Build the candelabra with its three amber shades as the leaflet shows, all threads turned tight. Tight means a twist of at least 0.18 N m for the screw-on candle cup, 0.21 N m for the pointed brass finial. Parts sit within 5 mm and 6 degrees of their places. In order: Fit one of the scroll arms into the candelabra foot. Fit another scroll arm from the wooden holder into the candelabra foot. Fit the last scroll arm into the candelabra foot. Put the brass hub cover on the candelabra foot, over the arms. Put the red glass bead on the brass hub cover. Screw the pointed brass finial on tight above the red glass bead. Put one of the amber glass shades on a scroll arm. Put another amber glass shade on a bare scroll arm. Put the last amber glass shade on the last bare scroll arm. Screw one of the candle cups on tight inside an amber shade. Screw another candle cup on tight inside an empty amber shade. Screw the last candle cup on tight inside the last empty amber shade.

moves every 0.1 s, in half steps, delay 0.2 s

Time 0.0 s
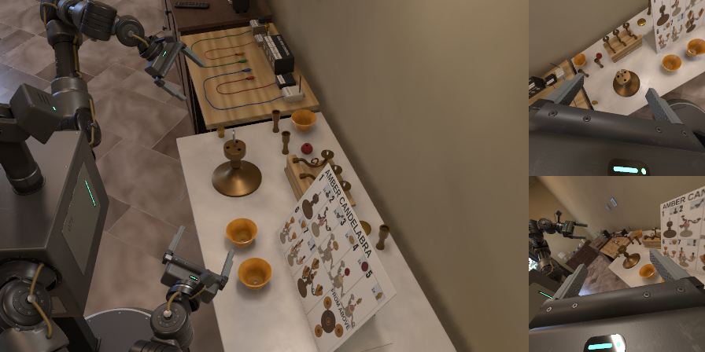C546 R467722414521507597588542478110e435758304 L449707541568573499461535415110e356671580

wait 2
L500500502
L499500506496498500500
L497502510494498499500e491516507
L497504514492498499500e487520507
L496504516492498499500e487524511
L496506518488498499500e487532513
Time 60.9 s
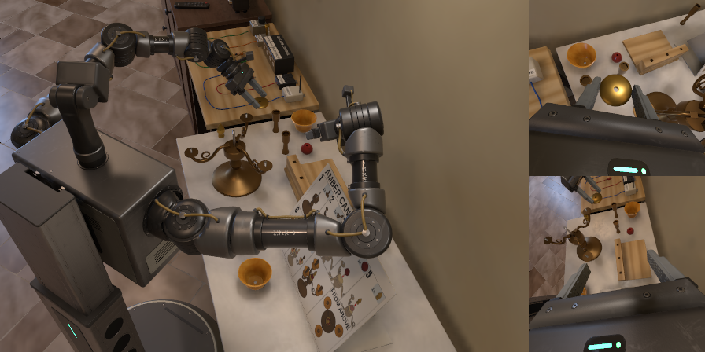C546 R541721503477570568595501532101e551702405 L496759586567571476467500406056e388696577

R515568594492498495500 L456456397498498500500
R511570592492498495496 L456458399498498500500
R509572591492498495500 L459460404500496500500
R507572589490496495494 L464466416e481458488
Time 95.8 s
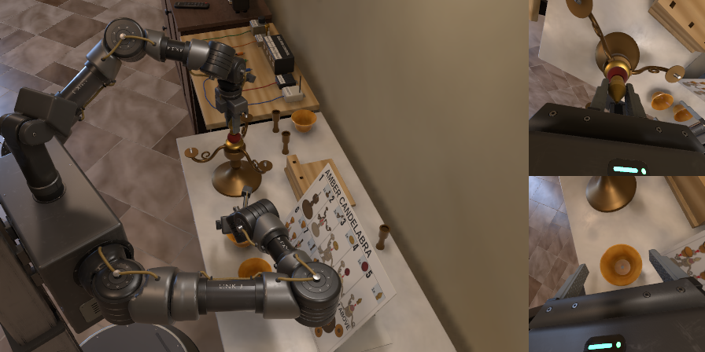C546 R481781474491576564599501513108e523720379 L474750540499600500549501413029e412668532

L504500500498612498500e496498504
L504500500498612498500e497502506
L504500500498612498500e497504506
L504500498498612498500e498502504
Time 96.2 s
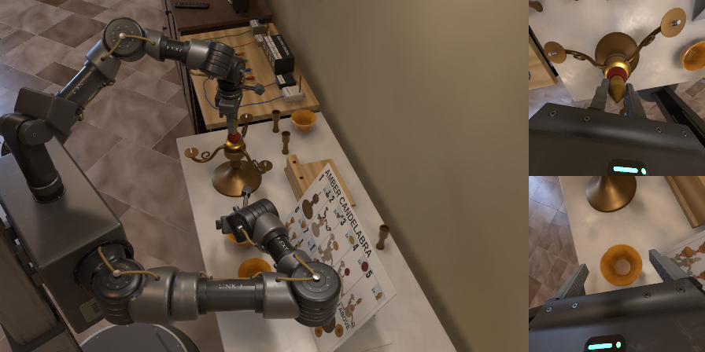C546 R481781474491576564599501513108e523720379 L474750540500600500483500402029e412668532

L502500498498612500500e500500500
L502500498500610500500e502502500
L502500498500612500500
L502500498500614500500
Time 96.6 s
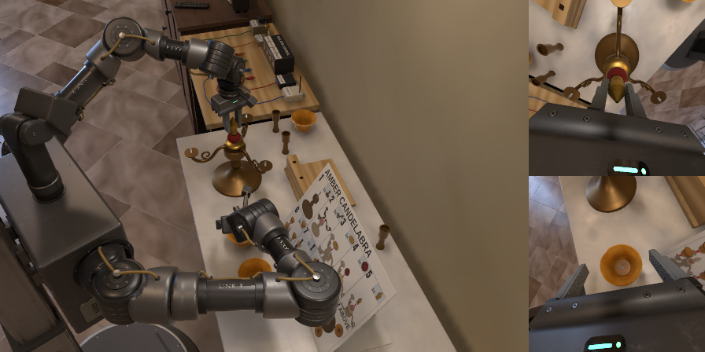C546 R481781474491576564599501513108e523720379 L475750541500600500413500450029e411668533

L502500498500606500500
L502500498500568500500
L500500498498528500500
hold
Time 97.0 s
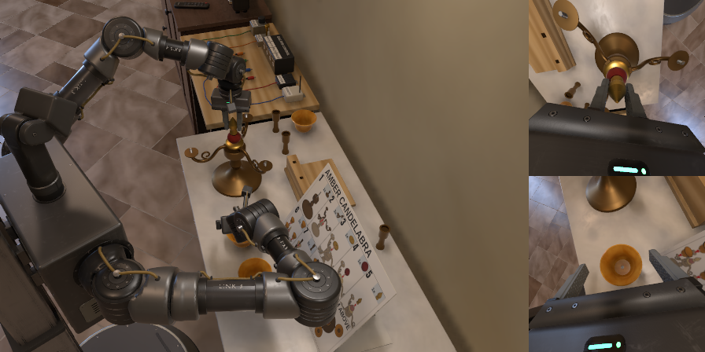C546 R481781474491576564599501513108e523720379 L475750541500600499402500522029e411666531

L500500498500500500500
hold
hold
L500500498500488500510
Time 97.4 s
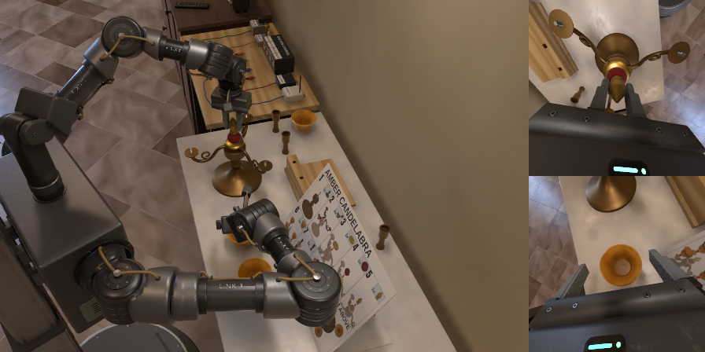C546 R481781474491576564599501513108e523720379 L475750541500600499404500527029e411665530

L500500498500470500507
L500500498498436500500
L502500498498406500500
L500500502500390500500
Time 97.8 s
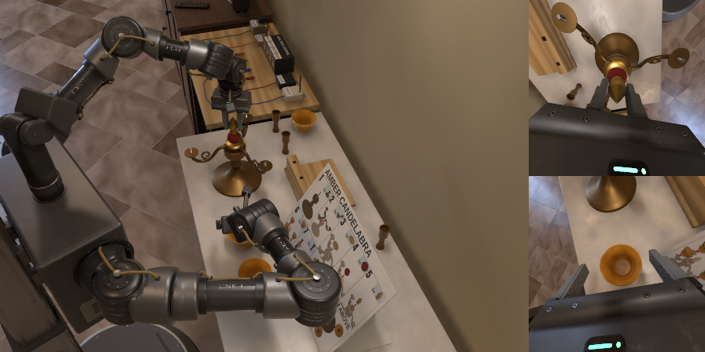C546 R481781474491576564599501513108e523720379 L475750540500600499401500514035e411665530

L500500502500386500500
L498500500500384500500
L500500500500384502500
L500500500500384502500e504506500
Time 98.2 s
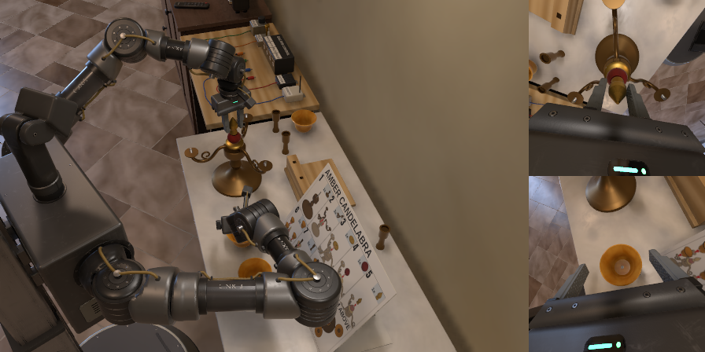C546 R481781474491576564599501513108e523720379 L475750540501600499419500442036e411670534

L500500500500384500500e502498498
L498500498500384500500e498496500
L498500500500386500500e500498498
L500500500500386500500
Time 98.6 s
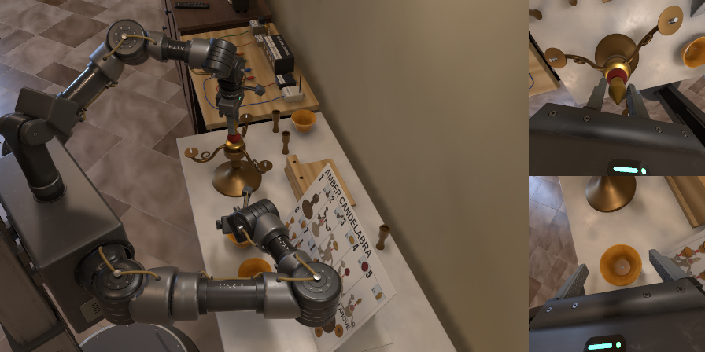C546 R481781474491576564599501513108e523720379 L475750541501600500477500403036e412672535

L500500500500386500500e502502500
L500500500500386502500e503498494
L500498500500384502500e501494492
L500498498500384500500e500498498
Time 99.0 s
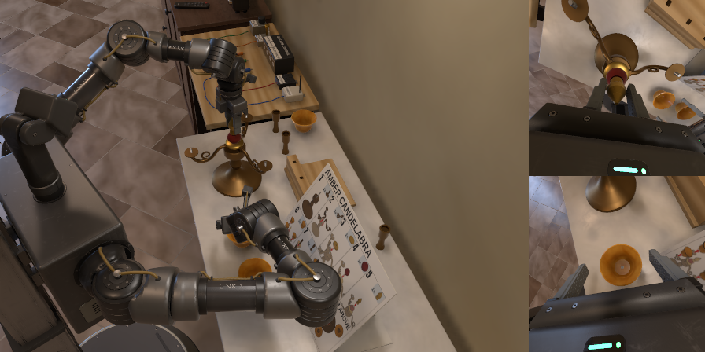C546 R481781474491576564599501513108e523720379 L475750541501600500561500421036e412672535

L498500500500384500500e500498500
L498500502500386500500e500498498
L500500502500384500500e502502500
L500500500500386500500e502504500
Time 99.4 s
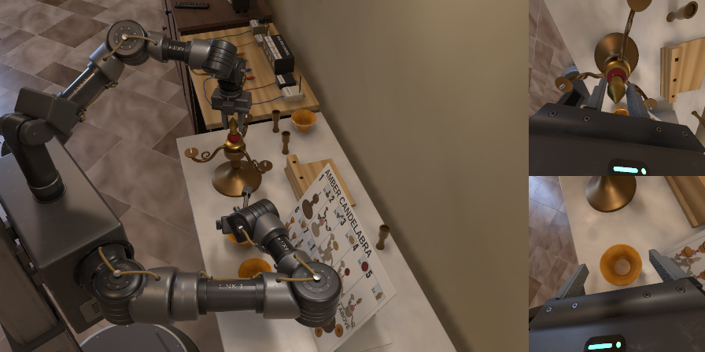C546 R481781474491576564599501513108e523720379 L475750540500600500600500490036e412671535

L500500500500384500500e502502500
L498500500498386500500e500498500
L500500500498386500500e500498500
L498500500500384502500e500500498
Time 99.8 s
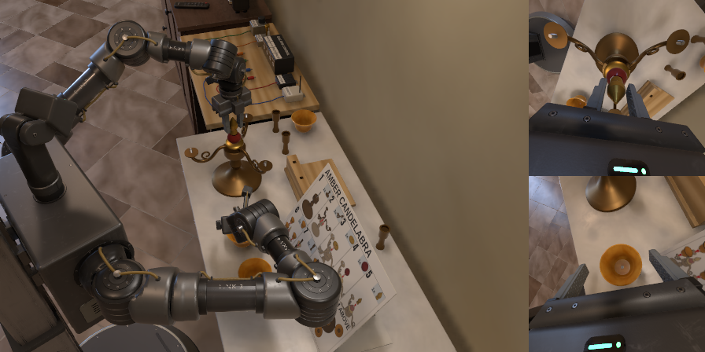C546 R481781474491576564599501513108e523720379 L475750541500600500576500565036e413672535

L500500500500384502500e502500498
L500500500500386500500e500498500
L500500500500384500500e498502504
L498500500500384500500e498502504
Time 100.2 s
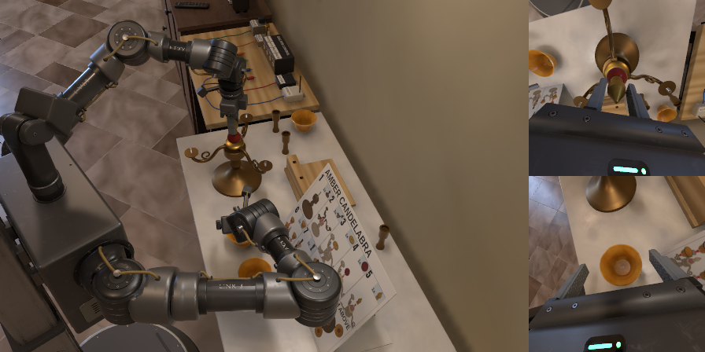C546 R481781474491576564599501513108e523720379 L475750540499600499506501600036e413672534

L500500500500390500465
L500500500500414500500
L500500498498450500500
L500500500500514500500e498492496
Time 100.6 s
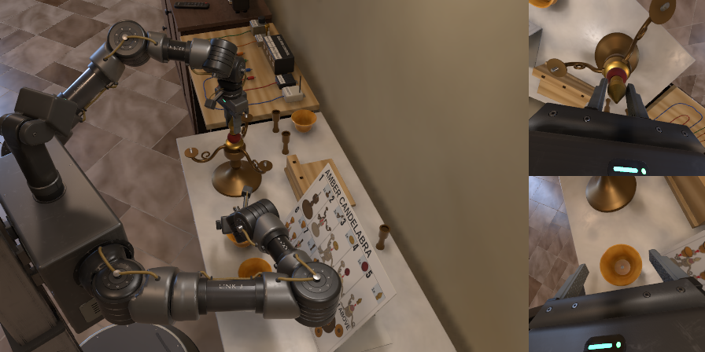C546 R481781474491576564599501513108e523720379 L475750540500600499435500576029e413672535

L500500500500574500500
L500500500500606500500
L500500500500612500500
L500500500500612500500
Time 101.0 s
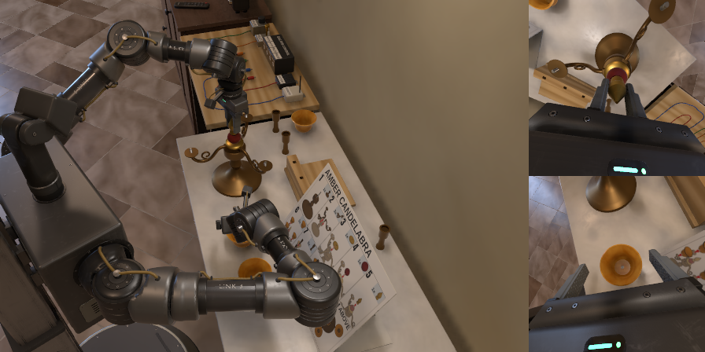C546 R481781474491576564599501513108e523720379 L475750540500600499450501587029e413672535

L500500500500612500500
L500500502500612500500e499494494
L500500502500610500500e498502502
L500500502500610498500e499504506
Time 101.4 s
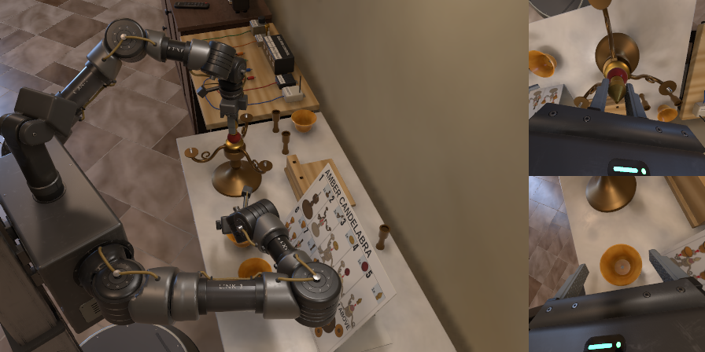C546 R481781474491576564599501513108e523720379 L475750540499600500526501596029e412668532

L500500502500612498500e498500504
L500500502500612500500e498500500
L500500502500612500500e498502502
L500500502500610498500e500502504
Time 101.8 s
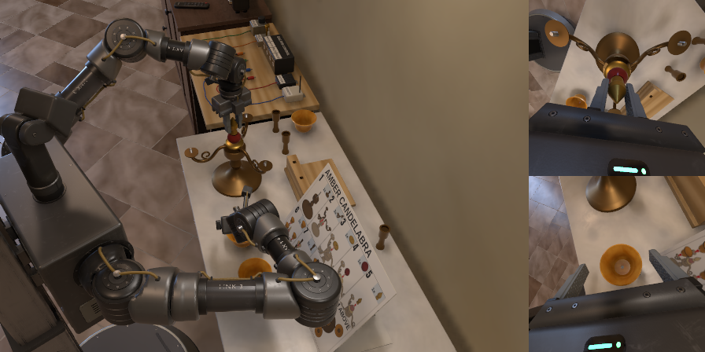C546 R481781474491576564599501513108e523720379 L475750540500600500581501559029e412669532

L500500502500610498500e498500504
L502500502500612498500e498498500
L502500502500612498500e498498502
L502500502500612498500e498498502
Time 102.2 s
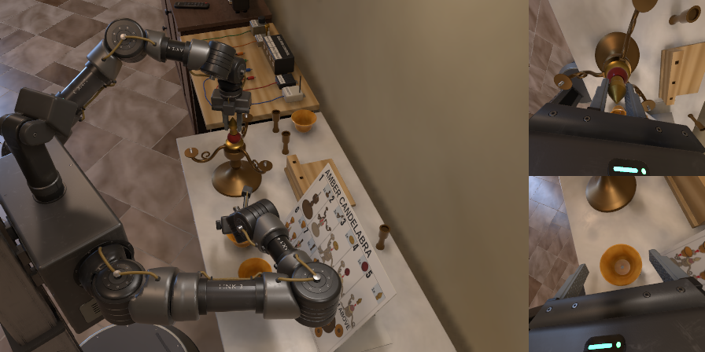C546 R481781474491576564599501513108e523720379 L475750540499600500597500475029e412669533

L502500502500612498500e496498504
L502500502500612498500e495500506
L502500502500612498500e495502506
L502500502498612498500e496500504
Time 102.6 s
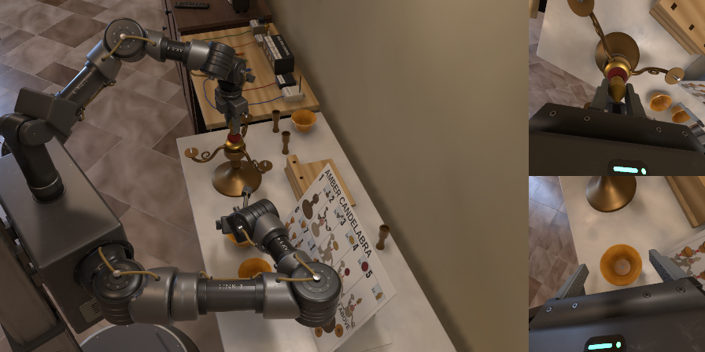C546 R481781474491576564599501513108e523720379 L475750540499600500560500420029e412668532

L502500502498610498500e498500504
L502500500498612498500e500500504
L502500500498610498500e499504506
L502500500498612498500e500500502
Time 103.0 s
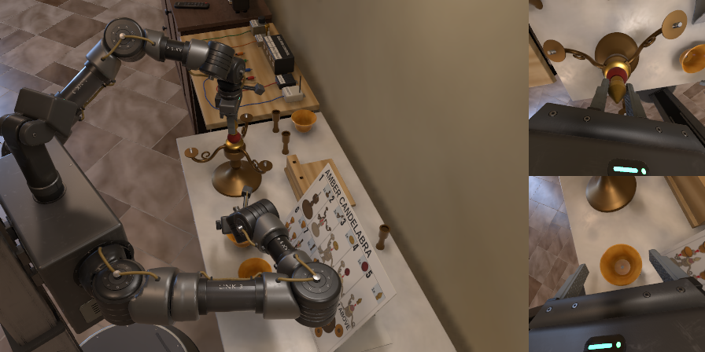C546 R481781474491576564599501513108e523720379 L475750540500600500476500403029e411668533

L502500500500612500500e500500500
L502500500500612500500e502500498
L502500500500612500500
L502500500500612498500
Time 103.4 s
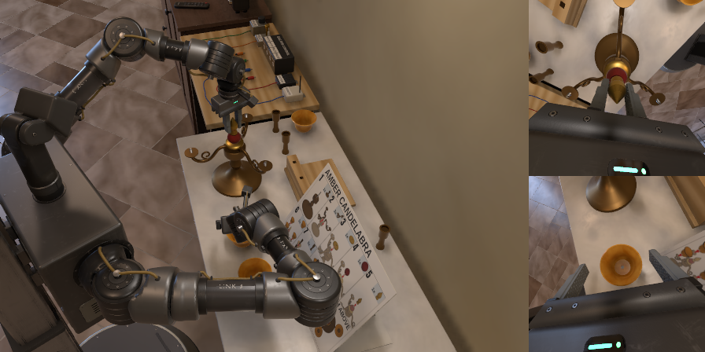C546 R481781474491576564599501513108e523720379 L475750540500600499420500439029e411668533

L502500500500606498500
L502500500500568500500
L500500500500528500500
hold
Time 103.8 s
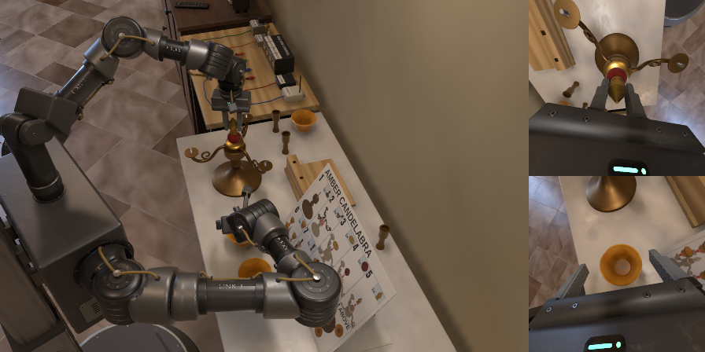C546 R481781474491576564599501513108e523720379 L475750541500600499402500519029e411666531

hold
L500500500500500500500
L500500500500494500510
L500500500500482500507e501510508
L500500500500456500500
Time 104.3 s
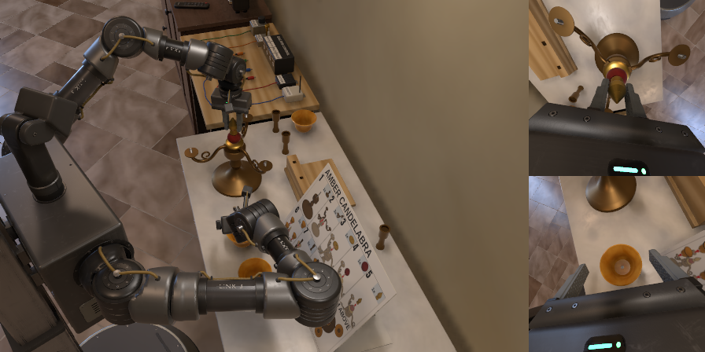C546 R481781474491576564599501513108e523720379 L475750541500600499403500524029e411665530

L500500500500422500500
L502500500500398500500
L500500498500388500500
L500500500500386500500
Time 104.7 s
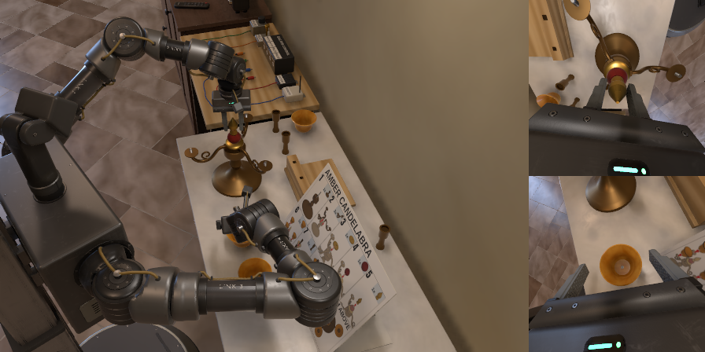C546 R481781474491576564599501513108e523720379 L475750541500600499401500485036e411668532

L500500500500384500500e501514510
L498500500500386502500
L498500500500386502500e502502500
L500500500500386500500e500496498
